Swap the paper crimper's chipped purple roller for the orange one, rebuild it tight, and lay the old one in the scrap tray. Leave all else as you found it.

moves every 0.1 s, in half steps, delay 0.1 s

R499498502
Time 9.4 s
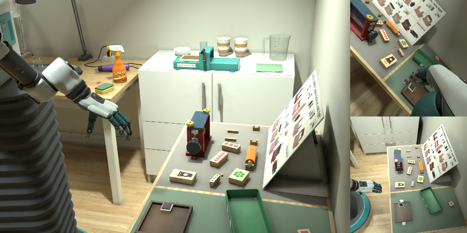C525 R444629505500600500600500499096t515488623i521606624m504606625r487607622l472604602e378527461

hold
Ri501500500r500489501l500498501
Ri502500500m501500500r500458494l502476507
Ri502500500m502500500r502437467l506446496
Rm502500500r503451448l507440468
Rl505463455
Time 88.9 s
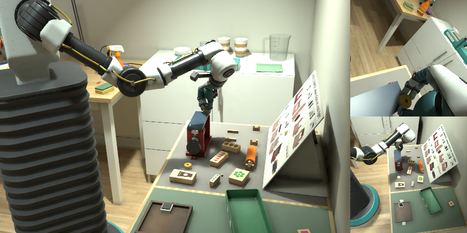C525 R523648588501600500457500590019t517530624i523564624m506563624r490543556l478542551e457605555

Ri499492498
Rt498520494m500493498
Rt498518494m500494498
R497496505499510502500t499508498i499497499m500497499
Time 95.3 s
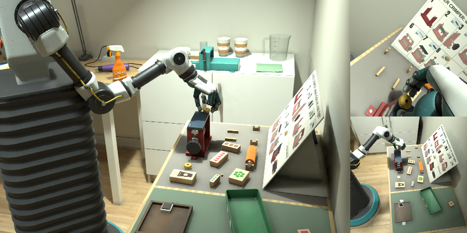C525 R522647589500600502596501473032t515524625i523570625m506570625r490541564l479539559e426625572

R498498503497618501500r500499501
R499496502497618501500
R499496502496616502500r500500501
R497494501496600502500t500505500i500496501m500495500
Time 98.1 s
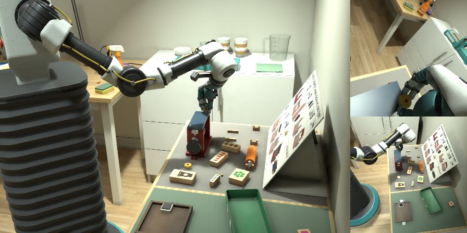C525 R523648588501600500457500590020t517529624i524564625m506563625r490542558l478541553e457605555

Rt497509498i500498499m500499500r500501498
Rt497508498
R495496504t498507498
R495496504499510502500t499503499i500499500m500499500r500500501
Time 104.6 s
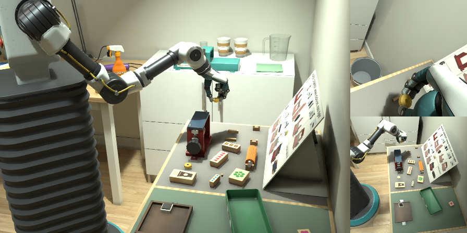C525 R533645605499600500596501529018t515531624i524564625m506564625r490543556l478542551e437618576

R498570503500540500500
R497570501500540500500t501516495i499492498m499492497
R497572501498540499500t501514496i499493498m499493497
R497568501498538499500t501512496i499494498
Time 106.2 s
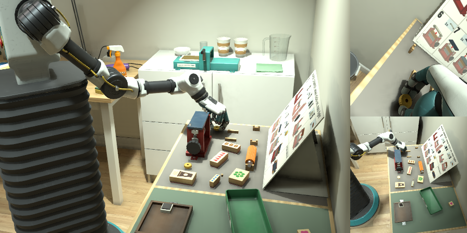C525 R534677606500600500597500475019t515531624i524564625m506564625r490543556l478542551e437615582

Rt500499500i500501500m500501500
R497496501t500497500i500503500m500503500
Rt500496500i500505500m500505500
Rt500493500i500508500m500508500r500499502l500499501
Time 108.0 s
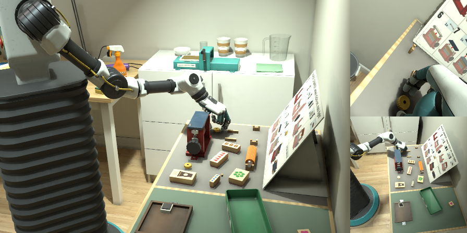C525 R534675606500600500597500474036t515521624i523572625m507572625r490540566l478540560e436615582

R497426501
R497406501
R495394497
R490388490
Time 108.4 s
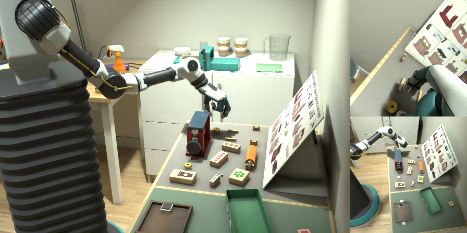C525 R534659606500600500597500474036t515521624i523572625m507572625r490540566l478540560e435616583

R478402471t500487500i500513500m500513500
R465418445t500484500i500516500m500516500
R451448421t500487500
R444472410i500505500
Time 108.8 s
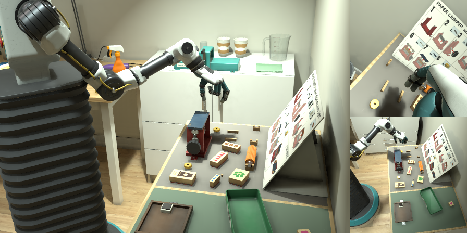C525 R529641598500600500597500474062t515509624i524585625m507585625r490540566l478540560e433617582

R440492407
R440498407
R451508425
R469524454
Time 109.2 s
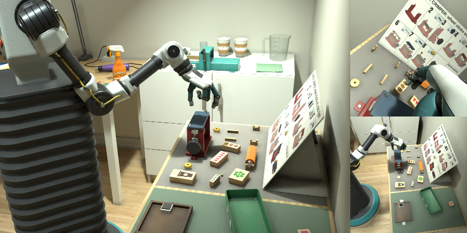C525 R517640580500600500597500475068t515506624i524588625m507588625r490540566l478540560e425626570

R484528479
R494516494
hold
hold
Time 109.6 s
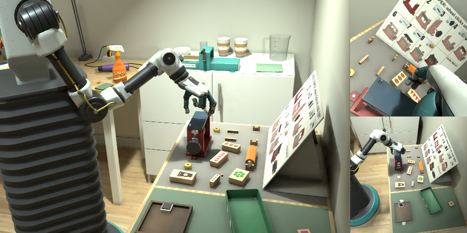C525 R514644575500600500597500475068t515506624i524588625m507588625r490540566l478540560e421630564

hold
R497512501
R497526501
R497534501
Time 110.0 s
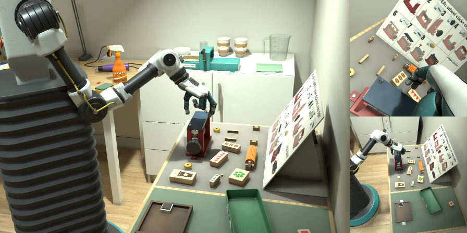C525 R514646575500600500597500474068t515506624i524588625m507588625r490540566l478540560e420630563

R497530501
R497518501
hold
hold
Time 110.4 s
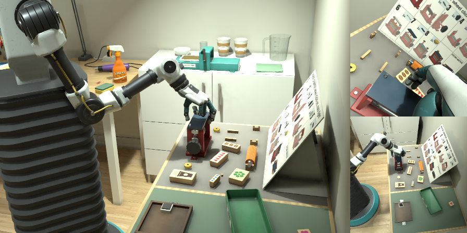C525 R514652575500600500597500474068t515506624i524588625m507588625r490540566l478540560e418631562

Rt500507500i500493500m500494500
Ri500488500m500488500
Rt500507500i500495500
Rt500505500i500495500m500495500
Rt499500500i500501500m500501500
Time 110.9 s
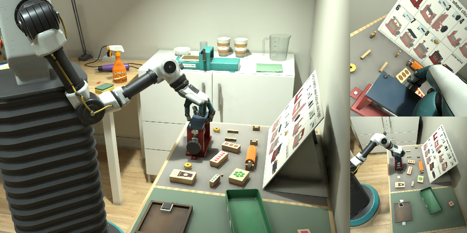C525 R514652575500600500597500474053t515512624i524580625m507579625r490540566l478540560e418631562

Rt500507500i500496500m499496499l501500499
Rt501515498i499493499m499492498r500500497l500500497
Rt501521497i499490499m499489498l501500497
Rt501519497r500500497
Rt501520497i499489499m500488498r500500497l501501498
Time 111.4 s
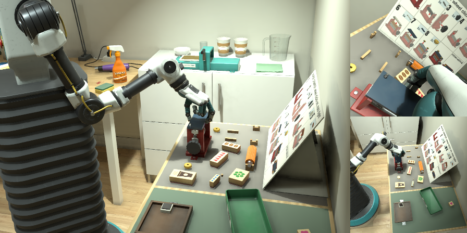C525 R514652575500600500597500475049t515514624i523578625m506578625r490540563l479540557e418631562

Rl500500498
Rr500500497l500500498
Rm500489497r500500497l500500498
hold
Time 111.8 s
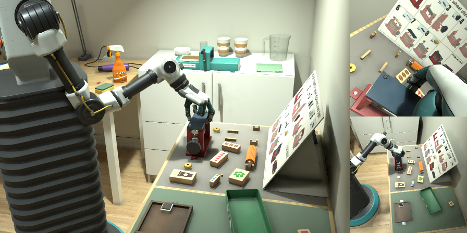C525 R514652575500600500597500475049t515514624i523578626m506578625r490540560l479540554e418631562

R497490501r500501498l500501498
R499476502
R499464502
R497458501r499501499l500501499
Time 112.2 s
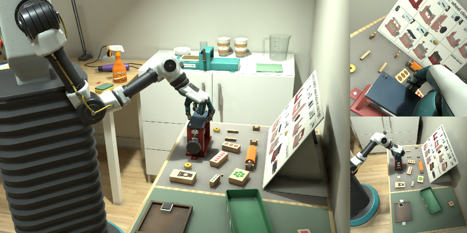C525 R515650575500600500597500475049t515514624i523578626m506577625r491541558l479541552e419631562

R506454506
R523450516
R547456530t501521496r500501499l500500499
R572476544
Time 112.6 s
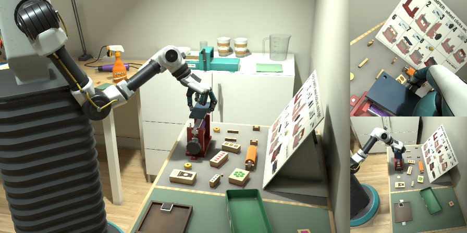C525 R518641577500600500597500474049t515514624i523578626m506577625r490541557l478542551e423628565

R589492554
R594498557
R591510555
R582532550501498498500
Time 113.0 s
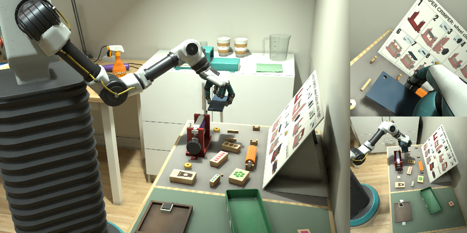C525 R536640587499600499597501474049t515514624i523578626m506577625r490542556l478542551e438619572

R561560538
R539584525
R518598513
R504602505
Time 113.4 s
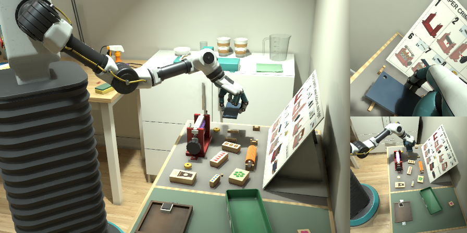C525 R548654594499600500597501475049t515514624i523578626m506577625r490542556l478542551e447610577

R497586501
R496568500
R497538501
R496516500
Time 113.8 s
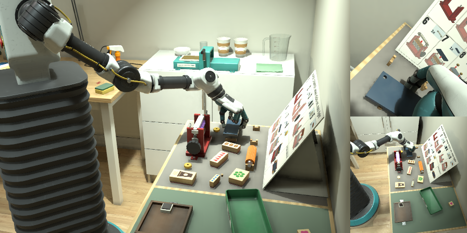C525 R549671594499600500597501475049t515514624i523578626m506577625r490542556l478542551e449608577

hold
hold
hold
R497504501
R497512501
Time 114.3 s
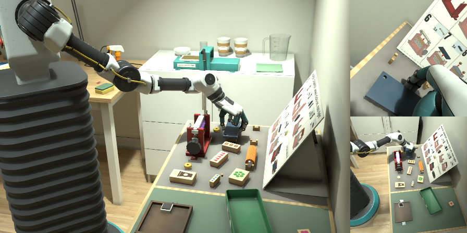C525 R548672594500600500597500475049t515514624i523578626m506577625r490542556l478542551e449608577

R497516501
R497514501t501516498i500492499m500492498r500501500
Rt500505500i500497500m500497500
Rt500499500i500501500m500501500r500499500
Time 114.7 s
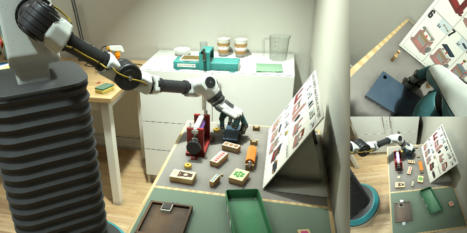C525 R548676594500600500597500475049t515514624i523578626m507578625r490542556l478542551e450606577

Rt500497500i500503500m500503500r500499500
Rt500496500i500505500m500505500
R497496501t500493500i500508500m500509500r500499504l500499504
Rt500496500i500506500m500506500l500499503
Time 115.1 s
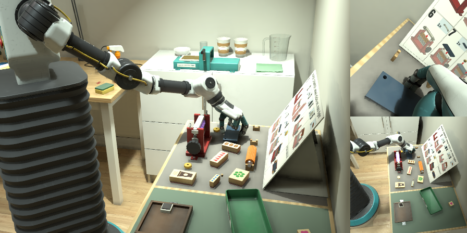C525 R548676594500600500597500475056t515510624i524581626m507581626r490542556l478542551e450606577

Rr500499507l501498506
R496488500t500501500l501499503
R496474500r500500504l500500503
R497458501r500500502l500500502
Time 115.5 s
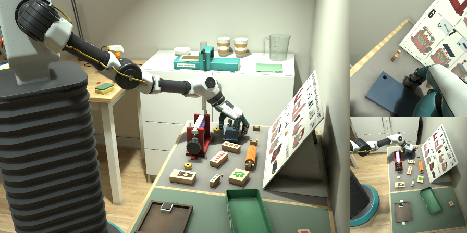C525 R548676594500600500597500475065t515506624i524587626m507587626r490540563l479540557e450606577

R497442501r500500502l501499502
R497424501l500500501
R497402501l500500501
R490388497t500512500i500489500m500488500l500500501
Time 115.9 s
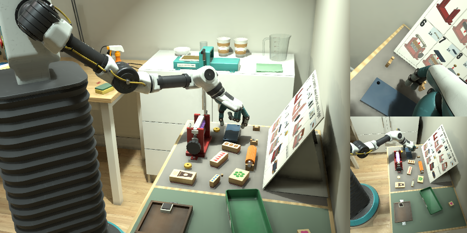C525 R548665594500600500597500475065t515507624i524587626m507587626r490540566l479539559e448609576

R476390490
R453406477t500511500i500489500m500487500
R429432463t500503500i500494500m500494500
R409462449t500502500i500495500
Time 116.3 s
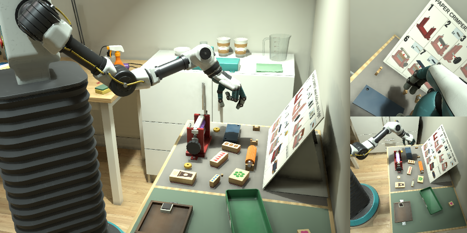C525 R544644592501600500597500475042t515518624i524576626m507574626r490540566l478539560e444612576

R402482445499502502500t500503500
R400498444t500504499i500497499m500497499
R403508448t500502500i500500499m500500499
R421522456i500501500
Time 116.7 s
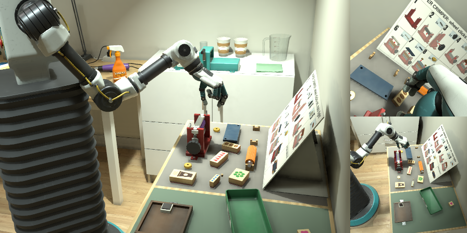C525 R525639581500600500597500474034t515522624i524570625m507571626r490540566l479539560e431624569

R454536476m500501500
R480536491
R494520499
hold
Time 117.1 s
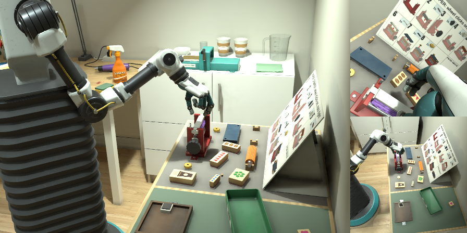C525 R514646575500600500597500474034t515522624i524571625m507571625r490540566l479539560e420630563

hold
hold
R497512501
R497528501
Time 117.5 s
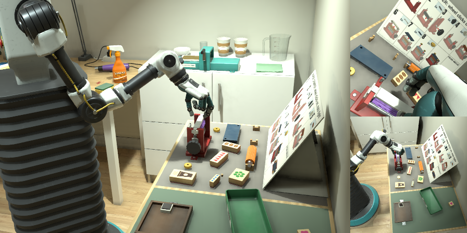C525 R514646575500600500597500474034t515522624i524571625m507571625r490540566l479539560e420630563

R497536501
R500530500501502498500
R497518501
R497506501
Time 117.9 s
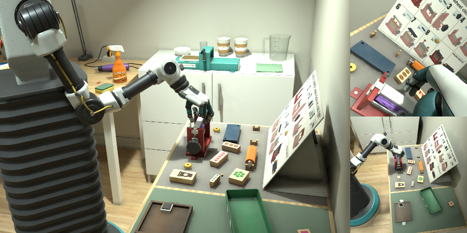C525 R514654575500600500597500474034t515522624i524571625m507571625r490540566l479539560e418631562

hold
Rt500506500i500494500m500495500
Rt500512500i500488500m500489500
Rt500502500i500498500m499500500
Rt501507498i500497499m500497499r500500499l500500499
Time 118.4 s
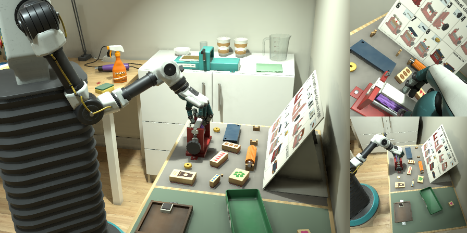C525 R514654575500600500596500474023t515528625i524566626m507566625r490540566l479539560e417631562

Rt500502499i500498499m500499500r499500500l501500500
Rt501507498i499494499m500495499r500500499l500500499
Rt501511497i499493498m500494498r500500497l500500497
Rt501514496i499492498m500494498l501500497
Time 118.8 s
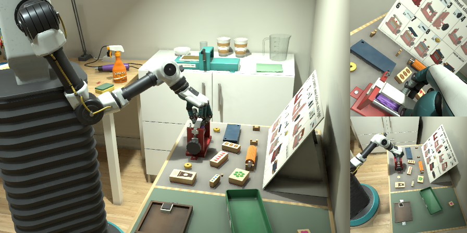C525 R514654575500600500596500474018t515531624i524563625m506564625r490540566l479539559e417631562

Rr500500497
Rr500500497l501501498
Rm499495498l500500498
Rr500500497l500500498
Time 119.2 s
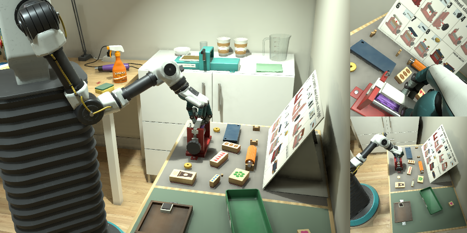C525 R514654575500600500596500474016t515532624i524562625m507563625r490540562l479539556e417631562

Rl500500498
Rr500501497l500501498
R497490501
R497478501
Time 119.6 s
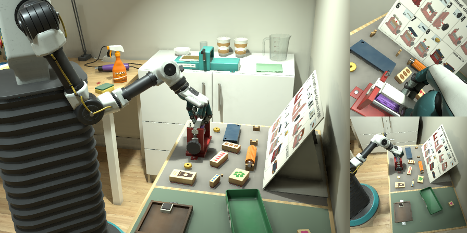C525 R514654575500600500596500474016t515532624i524562625m506563625r490540559l479540553e417631562

R499466502r500501499l500501499
R499462502
R501454503
R504442505r499501499l500501499
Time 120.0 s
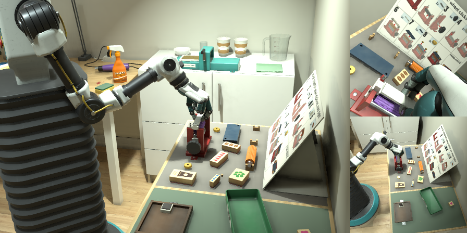C525 R514649575500600500596500474016t515532624i524562625m506563625r490541557l478541552e419630563

R525446517
R558466536
R584486551
R592494556500498500500
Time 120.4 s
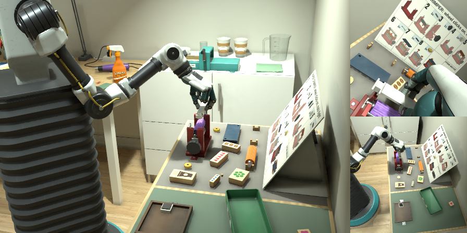C525 R520640578500600500596500474016t515532624i524562625m506563625r490542556l478542551e427626567

R591502555
R588514556
R574538548
R555564537
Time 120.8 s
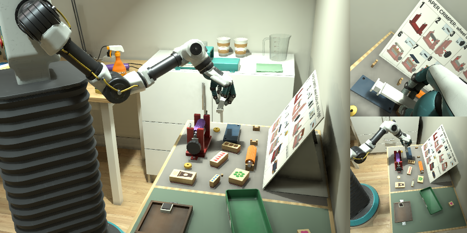C525 R539641589499600500597501474016t515532624i524562625m506563625r490542556l478542551e442615574

R534586522
R515596511
R502586504
R497568501
